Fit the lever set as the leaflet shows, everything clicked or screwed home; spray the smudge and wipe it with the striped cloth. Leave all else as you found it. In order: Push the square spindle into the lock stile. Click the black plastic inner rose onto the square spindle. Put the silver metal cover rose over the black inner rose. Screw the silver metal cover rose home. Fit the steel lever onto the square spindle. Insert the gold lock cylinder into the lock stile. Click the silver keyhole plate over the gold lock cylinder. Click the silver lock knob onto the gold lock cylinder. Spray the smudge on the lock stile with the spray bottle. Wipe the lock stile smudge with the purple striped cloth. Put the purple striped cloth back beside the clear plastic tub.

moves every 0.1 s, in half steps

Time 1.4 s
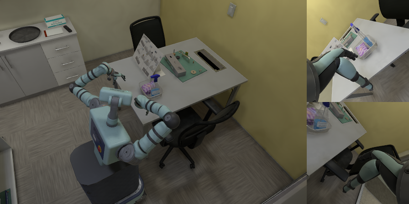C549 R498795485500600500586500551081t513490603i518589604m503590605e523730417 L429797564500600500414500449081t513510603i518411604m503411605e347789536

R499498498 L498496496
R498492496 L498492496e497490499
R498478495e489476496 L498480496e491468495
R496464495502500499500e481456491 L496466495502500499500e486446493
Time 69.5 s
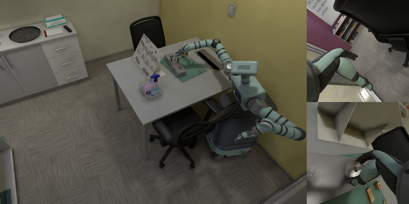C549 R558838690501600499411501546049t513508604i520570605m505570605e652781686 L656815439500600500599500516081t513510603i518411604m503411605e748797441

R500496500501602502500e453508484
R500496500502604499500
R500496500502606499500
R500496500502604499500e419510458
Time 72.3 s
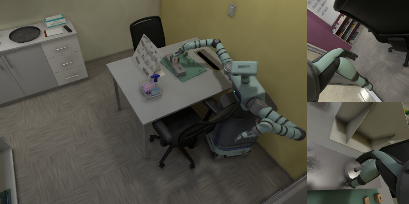C549 R558838690502600501400502504064t512501605i520577605m505578605e653780686 L656815439500600500599500516081t513510603i518411604m503411605e748798441

R499496503497408503500t500504500i500496500m500496500
R498494501497422503500t500510500i500490500m500490500
R500496500499442503500t500503500i500498500m500498500
R502496499501472502500i500499500m500499500
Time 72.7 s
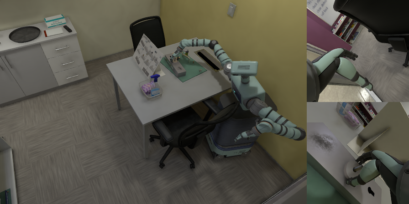C549 R557837690500600500411500454054t513505605i520572605m505572605e647783685 L656815439500600500599500516081t513510603i518411604m503411605e748798441

R502498499500492500500i500499500m500496500
R502500499t500505500i500497500m500496500
R502500499500510500500t500512500i499494500m500494499
R503498501500536500500t501519498i499492499m500493498
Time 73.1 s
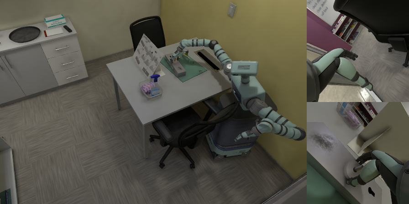C549 R557838690500600500409500459051t512506605i520570605m505570605e647783685 L656815439500600500599500516081t513510603i518411604m503411605e748798441

R503498501501562497500m500492498
R504498500501582497500t501519498i499491499m500491498
R502498499500592500500i499490499
R501498497501598502500m500490498
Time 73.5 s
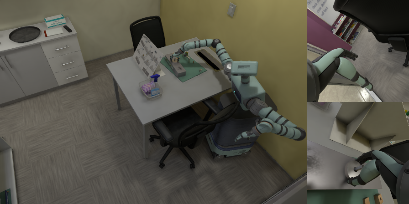C549 R558838690501600500402501521049t512508604i520570605m505570605e653781686 L656815439500600500599500516081t513510603i518411604m503411605e748798441

R502498499501600502500t502518498
R500498500501602502500e460504485
R500498500500604500500
R500496500502604499500
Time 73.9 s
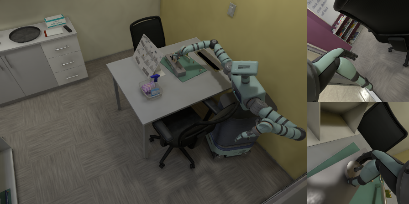C549 R557838690500600499438501578049t511507604i520569605m506570605e646781684 L656815439500600500599500516081t513510603i518411604m503411605e748797441

R500498500502606499500
R502498499502606499500
R502498499501600497500t504519498i500492500m499491499
R500498500501584497500
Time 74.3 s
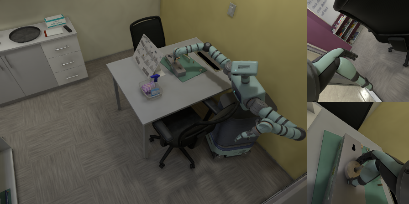C549 R557838691499600500520501598049t511507604i520569605m505569605e629784675 L656815439500600500599500516081t513510603i518411604m503411605e748797441

R501496497501562497500
R501496497500534500500
R500498500500510500500
hold
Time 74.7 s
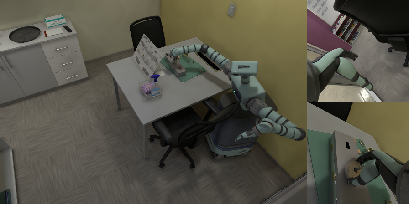C549 R557838690499600500540500591049t511508604i520569606m505570605e623785670 L656815439500600500599500516081t513510603i518411604m503411605e748797441

R502498499499500498500t505518498i499491499m500490498
hold
hold
R500496500t503513499i499494499m500493499
Rt501504500i500498500m500498500
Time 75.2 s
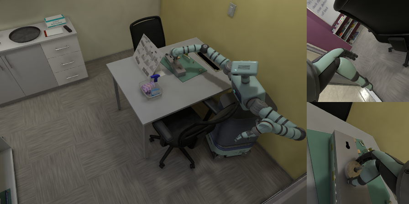C549 R557838690500600500541500591050t511507604i520570605m504570605e623785670 L656815439500600500599500516081t513510603i518411604m503411605e748797441

R502494499t500499500i500501500m500501500
R502492499499496498500t500499500i501501500m500502500
R502494499499474498500t500498500i500502500m500502500
R502496499500446500500t500498500i500503500m500502500e535492528
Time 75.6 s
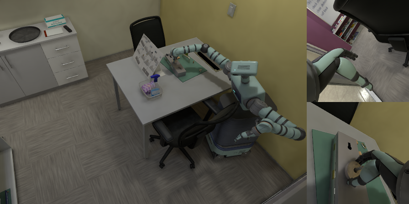C549 R557837690500600500533500595053t511506604i520571605m504572605e624785671 L656815439500600500599500516081t513510603i518411604m503411605e748797441

R503496501498422501500t500494500i500507500m500506500
R504496500498404501500t501495500i500505500m501505500
R504498500500398500500t501497500
R502498499500396500500i500501500
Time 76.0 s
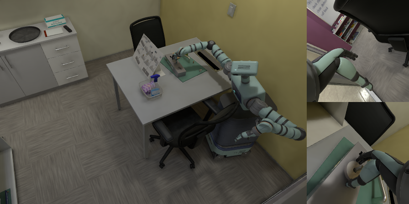C549 R557837690500600500456500590064t512501604i520577605m505577605e639782681 L656815439500600500599500516081t513510603i518411604m503411605e748797441

R502496499497396499500t501500500
R503496501497396499500
R503498501498398501500
R503498501498400501500
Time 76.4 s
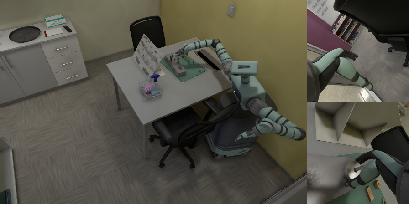C549 R558838690501600501405501532064t512501604i520577605m505577605e652780686 L656815439500600500599500516081t513510603i518411604m503411605e748797441

R502498504498402501500
R500496504498404501500t500502500i500499500m500498500
R498494501496416502500t500507500i500493500m500493500
R499494498497430503500t500505500i500498500m500496500
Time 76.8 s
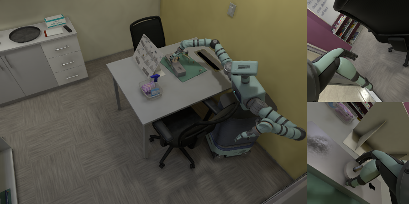C549 R557837690501600500406500465057t513504604i520574605m505574605e649782685 L656815439500600500599500516081t513510603i518411604m503411605e748797441

R502496499499456503500t500506500i500497500m500497500
R503498501500484500500t500499500i500498500m500497500
R502500499t500499500i500496500m500495500
R502500499t500499500i500495500m500495500
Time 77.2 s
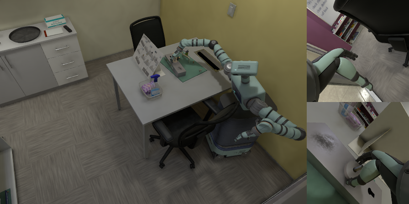C549 R557838690500600500412500453053t513504604i520571605m505570605e646783685 L656815439500600500599500516081t513510603i518411604m503411605e748797441

R502500499500522500500i500495500m500499500
R503498501500548500500t500505500i500499500m500498500
R504498500502572499500t501512500i499497500m500495499
R504498500502590499500t501519498i499494499m500491498
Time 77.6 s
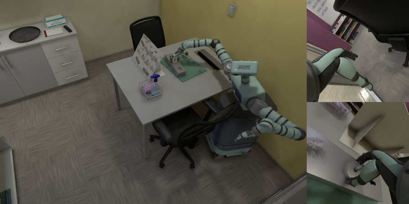C549 R557838690501600500400501494051t513507605i520570605m505570605e651781686 L656815439500600500599500516081t513510603i518411604m503411605e748797441

R504496498500596500500i499491500m500490498
R502496499500598500500t501518498i499489499m500488498
R500496500501600502500
R500496500501604502500e450510483
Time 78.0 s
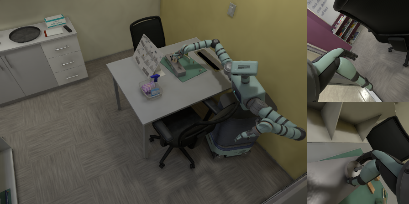C549 R557838690501600499417501556049t512508604i520569605m505569605e650781685 L656815439500600500599500516081t513510603i518411604m503411605e748797441

R500496500502604499500
R502496499502604499500
R502496499502604499500e418506456
R502496499501604497500
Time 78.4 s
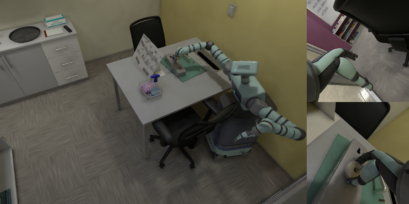C549 R557838691499600499483501599049t512507604i520568605m505569605e636783679 L656815439500600500599500516081t513510603i518411604m503411605e748797441

R501496497501594497500
R501496497502576499500
R501496497502548499500t504519498i499492499
hold
